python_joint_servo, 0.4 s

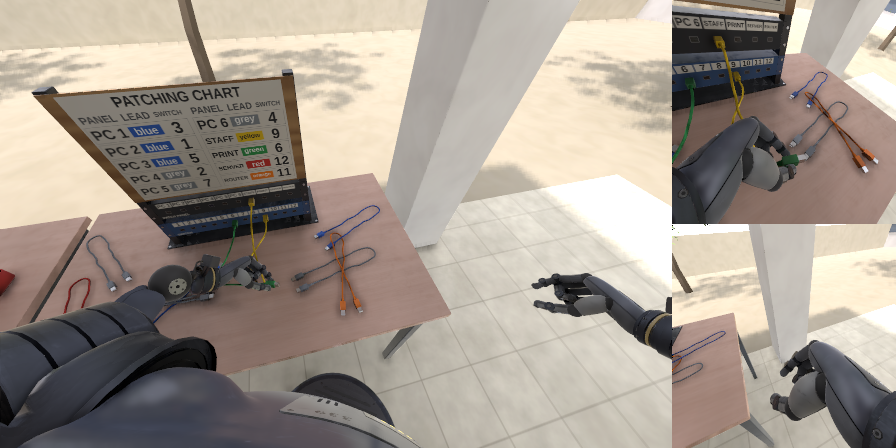R joints -12 41 25 118 73 -69 25, 449 -336 992, 9 64 -77, 99 -14 0, 17, tips 15 25 124, 15 69 126, 6 43 74, -10 40 66, -22 39 60. L joints -48 43 22 128 69 -41 34, 326 288 887, 6 -70 -71, -95 -26 19, 4, tips 16 -32 124, 16 -57 125, 7 -45 65, -10 -42 57, -22 -41 52. Torso joints 753. Base. Head 18 50. Camera 123 24 1461, 61 20 -76, 31 -95 0
right.servo_j([-0.203, 0.722, 0.437, 2.055, 1.281, -1.205, 0.433])
right.gripper.move(0.017)
right.move_thumb(0.015, 0.025, 0.124)
right.move_index(0.015, 0.069, 0.126)
right.move_middle(0.006, 0.043, 0.074)
right.move_ring(-0.010, 0.040, 0.066)
right.move_little(-0.022, 0.039, 0.060)
left.servo_j([-0.833, 0.752, 0.384, 2.231, 1.203, -0.721, 0.600])
left.gripper.move(0.004)
left.move_thumb(0.016, -0.032, 0.124)
left.move_index(0.016, -0.057, 0.125)
left.move_middle(0.007, -0.045, 0.065)
left.move_ring(-0.010, -0.042, 0.057)
left.move_little(-0.022, -0.041, 0.052)
torso.move(0.753)
base.move(0.000, 0.000, 0.000)
head.move(0.318, 0.869)

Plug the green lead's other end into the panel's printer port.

right.servo_j([-0.200, 0.722, 0.433, 2.053, 1.279, -1.205, 0.434])
right.move_thumb(0.015, 0.024, 0.124)
right.move_little(-0.021, 0.039, 0.060)
left.servo_j([-0.782, 0.806, 0.415, 2.221, 1.237, -0.768, 0.653])
left.gripper.move(0.000)
left.move_thumb(0.016, -0.038, 0.123)
left.move_index(0.017, -0.052, 0.124)
left.move_middle(0.007, -0.045, 0.064)
